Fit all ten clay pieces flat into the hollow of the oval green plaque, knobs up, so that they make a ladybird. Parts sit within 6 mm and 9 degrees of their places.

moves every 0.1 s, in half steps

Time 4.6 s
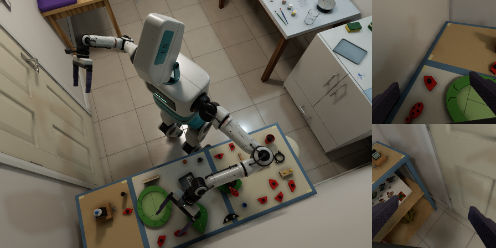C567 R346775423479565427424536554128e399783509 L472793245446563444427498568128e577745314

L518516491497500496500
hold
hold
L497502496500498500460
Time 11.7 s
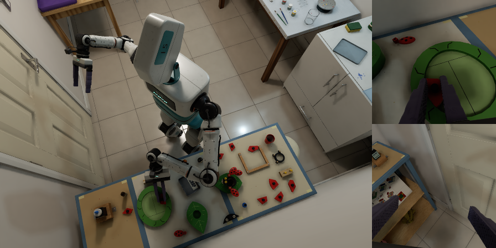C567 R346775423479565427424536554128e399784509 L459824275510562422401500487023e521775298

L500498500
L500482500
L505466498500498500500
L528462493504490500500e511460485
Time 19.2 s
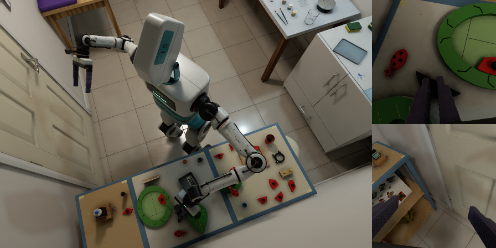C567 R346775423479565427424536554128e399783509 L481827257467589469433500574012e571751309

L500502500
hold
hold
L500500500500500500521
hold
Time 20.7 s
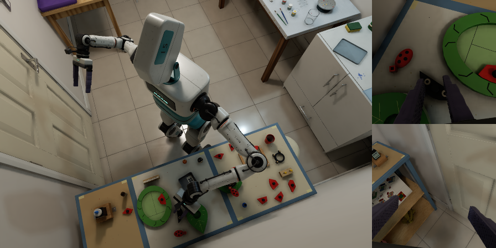C567 R346775423479566427424536554128e399783509 L481824257469587462423500563033e571751309

L503496499493466506500
L503498499493466506500
L501496498491466505500
L501496498491466505500
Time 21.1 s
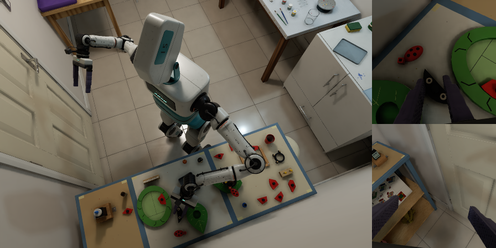C567 R346775423479566427424536554128e399783509 L482823257477583449409500541033e569753308

L501496498491466505500e475510484
L503496499490466502500
L503494499490466502500
L502498501491466500500
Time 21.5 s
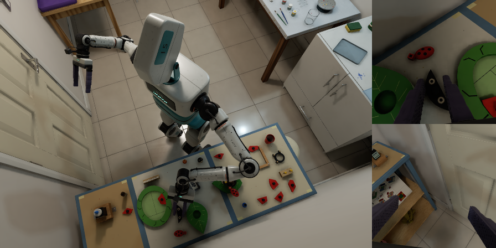C567 R346775423479566427424536554128e399783509 L482822257490578439401500516033e563756304

L502500501491466500500
L503502499489466499500
L503504499489466499500
L503504499489466499500
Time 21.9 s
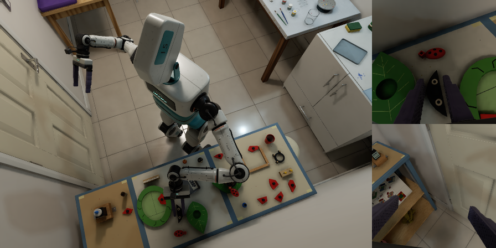C567 R346775423479566427424536554128e399783509 L483822257507573432401500490033e553762300

L502504501490466498500
L502504501491466496500
L502504501491466496500
L502504501491466496500
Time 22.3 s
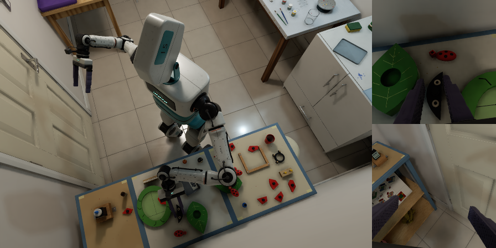C567 R346775423479566427424536554128e399783509 L483823257524568431406500467033e540768298

L501502503493470497500
L501502503493476497500
L502508501495484497500
L502518501
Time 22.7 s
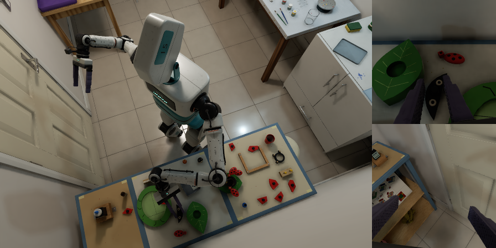C567 R346775423479566427424536554128e399783509 L483824257541563434415500447033e530772298

L502518501
L500508500
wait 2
L500500500500500500466
hold
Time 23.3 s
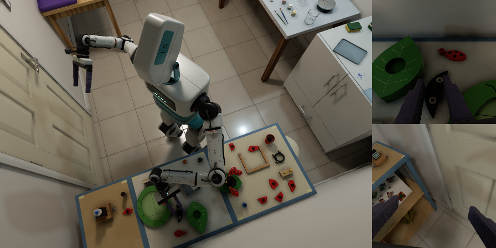C567 R346775423479565427424536554128e399784509 L484826257541563434415500447033e530773298

hold
hold
hold
hold
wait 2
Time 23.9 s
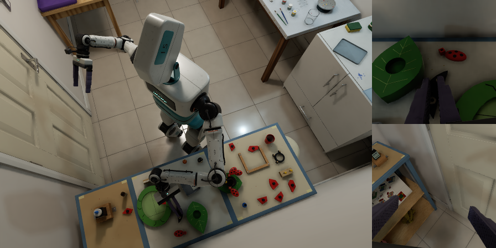C567 R346775423479565427424536554128e399784509 L484826257541563434415500447013e530773298

L498492499500502500500
L498480499500504500500
L498470499500510500500
L496470498500520500500
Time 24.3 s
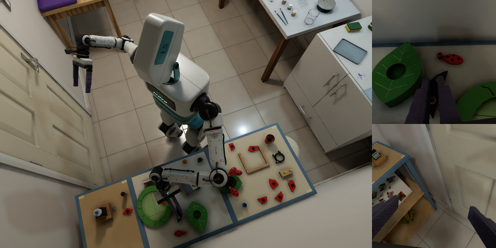C567 R346775423479566427424536554128e399784509 L483822257537563432412500452013e532772297

L492474498500528500500
L486474498500534500500
L479474497500536500500
L472476498500536500500
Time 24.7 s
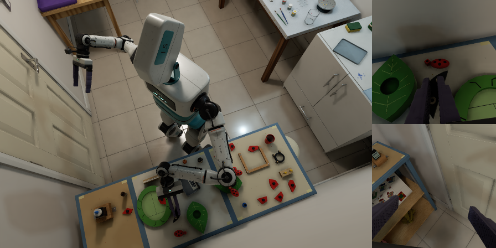C567 R346775423479565427424536554128e399784509 L479816257518563425403500476013e540767297

L470482497500536500500
L469488496500536500500
L466492497500536500500
L464494496500536500500
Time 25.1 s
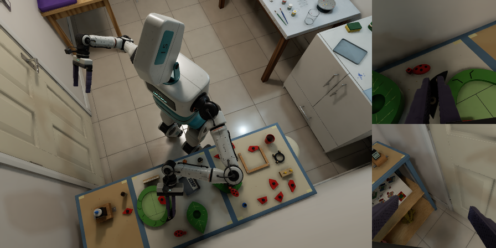C567 R346775423479565427424536554128e399784509 L472813256497563423400500504013e547763298

L464496496501536503500
L466498497501536503500
L465500499500536500500
L465502499500536500500
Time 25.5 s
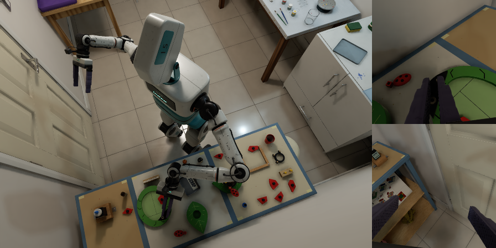C567 R346775423479565427424536554128e399784509 L464813255476563427405500532013e554760300

L464502496500536500500
L466502497500536500500
L466504497500536500500
L465506499500536500500
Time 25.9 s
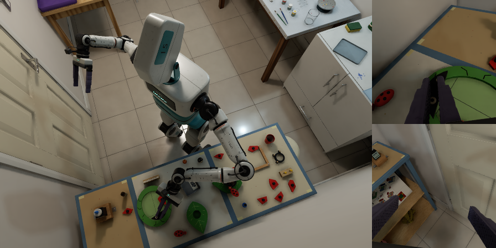C567 R346775423479565427424536554128e399784509 L457814255459564435416500554013e559757302

L470508499499534502500
L476510500501528503500
L487516500502522501500
L493518501500514500500
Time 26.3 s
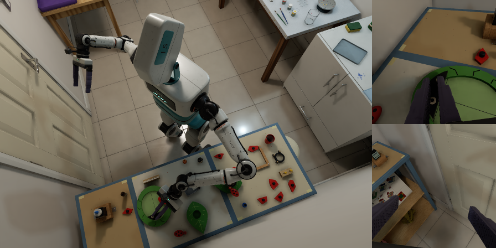C567 R346775423479565427424536554128e399784509 L452817254444563446430500572013e561756303

L497516501500508500500
hold
hold
hold
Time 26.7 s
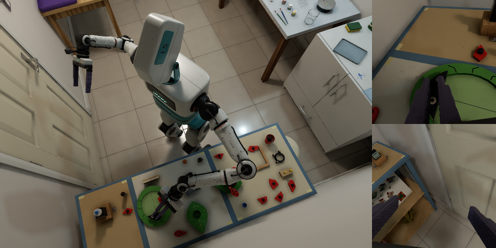C567 R346775423479565427424536554128e399784509 L451818254443563448432500573013e562757303

L500510500
L498522499
L498524499
L501518498500498500500
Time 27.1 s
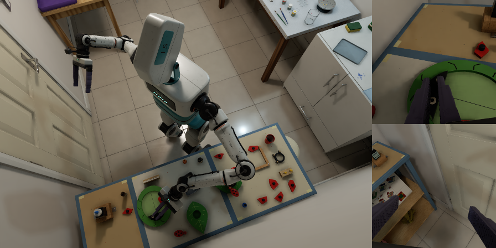C567 R346775423479566427424536554128e399784509 L451823254443563448432500573013e561758303

L502510496
L503506495
L502504496
L501504498
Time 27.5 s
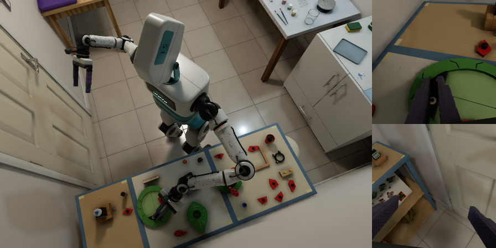C567 R346775423479566427424536554128e399783509 L452824253444563447431500573013e560759303

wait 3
L500500500500500500510
L500500500500500500508
hold
hold
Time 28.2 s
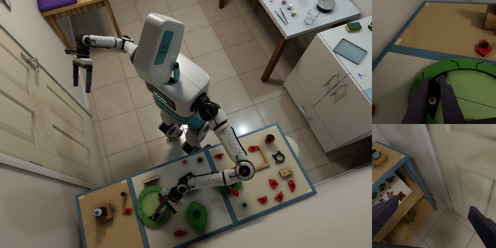C567 R346775423479566427424536554128e399783509 L452824253444563447431500573023e560759303

hold
hold
L500490500
L500474500
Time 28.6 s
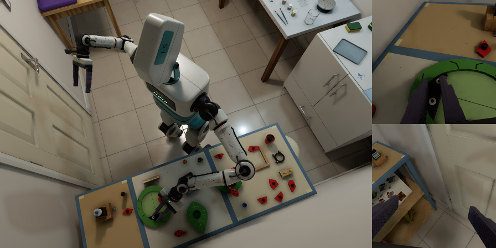C567 R346775423479566427424536554128e399784509 L452822253444564447431500573021e560758303

L490464506500494500500
L474462517501482498500e468498483
L456470528504472497500
L441478536504466497500
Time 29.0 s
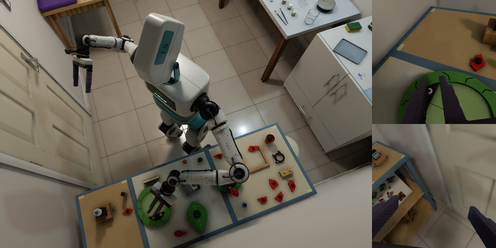C567 R346775423479566427424536554128e399784509 L444815258453565440421499561021e553759299

L434486542504464497500
L432490541504462497500
L434494542504462495500
L433496544504462497500
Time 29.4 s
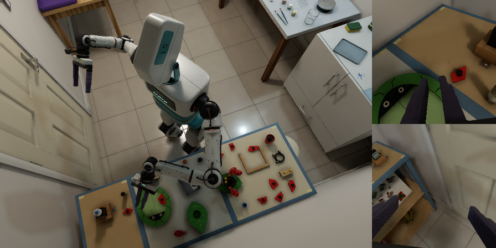C567 R346775423479566427424536554128e399783509 L429813268473568432407500536021e524766295

L432496545504462497500
L432496545505462498500
L439496540504468500500
L453498533503476499500
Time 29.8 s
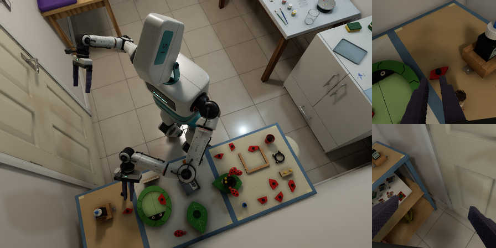C567 R346775423479566427424536554128e399783509 L415812277493570429401500510021e495769302

L470498521502484501500
L487498509
L497500501500500500500
hold
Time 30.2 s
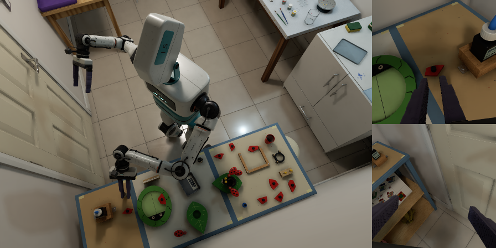C567 R346775423479566427424536554128e399783509 L413812279497571429400500505021e487769305

L499500502500500500500
hold
L500500500
L500504482500500500535
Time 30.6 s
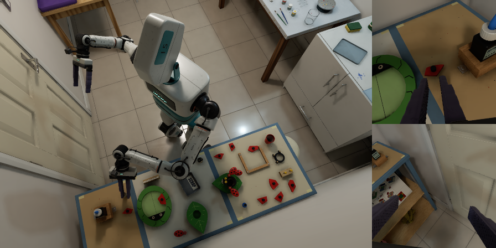C567 R346775423479565427424536554128e399784509 L412812279496571429400500505021e487769306

L499510455
L498520433
L497534421
L497544432
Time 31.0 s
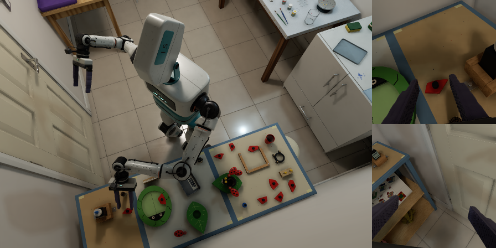C567 R346775423479565427424536554128e399784509 L412818264497571430400500504056e489769304

L498548457
L500544482
L500534496
L500520500
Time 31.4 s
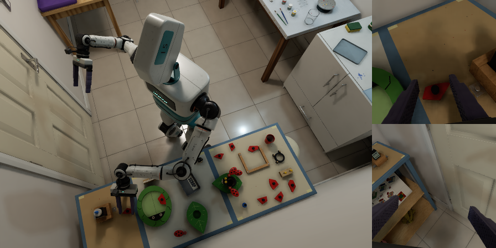C567 R346775423479565427424536554128e399784509 L412826260497571429400500505056e489772306

hold
L500502500
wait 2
L500498500500500500460
L500498500500500500460
